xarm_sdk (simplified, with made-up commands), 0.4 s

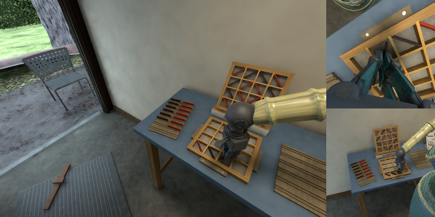R 542 -255 62, 3 -11 -99, 97 25 0, 5. Base. Camera 172 -46 608, 76 13 -64, 14 -99 -4
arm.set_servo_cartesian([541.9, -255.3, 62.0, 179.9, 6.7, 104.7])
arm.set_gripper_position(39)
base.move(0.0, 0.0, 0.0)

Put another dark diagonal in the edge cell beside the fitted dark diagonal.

arm.set_servo_cartesian([542.2, -252.6, 62.4, 180.0, 6.7, 104.7])
arm.set_gripper_position(0)
base.move(0.0, 0.1, 0.0)
